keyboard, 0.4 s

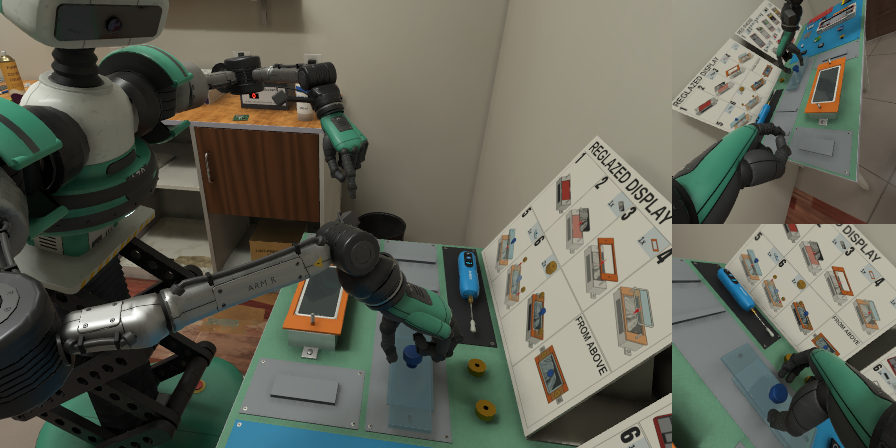R 114 469 445, 0 100 0, 99 0 15, 46, tips 15 16 125, 24 77 125, 6 78 125, -10 40 66, -21 39 60. L 12 394 848, 0 100 1, -58 -1 81, 0, tips 33 -78 95, 29 -110 121, 5 -40 64, -10 -38 59, -22 -38 54. Base. Camera 513, 0 51 86, 100 -1 0

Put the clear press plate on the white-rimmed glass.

R> x11 thumb 0 6 0 index 0 -4 0 middle 0 -4 0
